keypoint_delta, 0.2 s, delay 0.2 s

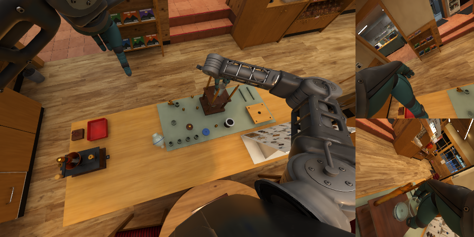R 254 565 444, 20 96 -21, 73 -1 68, 49, tips 14 14 124, 24 79 125, 6 78 125, -10 42 56. L -158 233 280, 0 100 0, 52 0 -86, 96, tips 15 12 123, 21 -106 124, 4 -106 125, -13 -107 122. Head -31 67. Camera 796, 0 92 39, 100 0 0

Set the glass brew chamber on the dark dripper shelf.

R500508500512499510490500489t501515498i499493499m500493499r500500501 L500500500
